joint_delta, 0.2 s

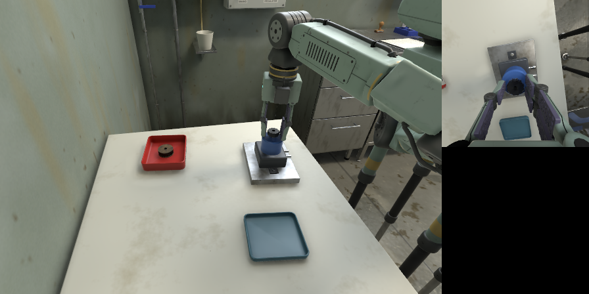R joints -57 115 62 125 -126 -96 -149, 537 -89 978, 0 0 -100, -95 31 0, 38. Torso joints 580. Base. Camera 788 432 1340, -16 -79 -60, -98 20 1

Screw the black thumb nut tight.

R500500500500500500500462 B500500500
